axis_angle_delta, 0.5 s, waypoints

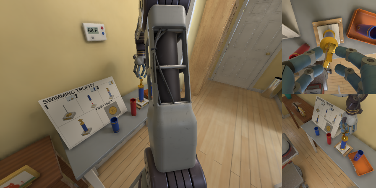R 750 -374 268, -1 0 -100, -12 -99 0, 20, tips 18 -18 146, 18 18 147, -18 18 146, -18 -19 147. Camera 292 125 544, 57 -62 -55, -74 -68 0

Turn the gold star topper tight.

position: 0.0 0.0 0.2; rotation: 0.00 0.00 1.00 69.3; gripper: 2.1; thumb: 0.0 -0.1 0.0; index: 0.0 0.0 0.0; middle: 0.0 0.1 0.0; ring: 0.0 0.0 0.1
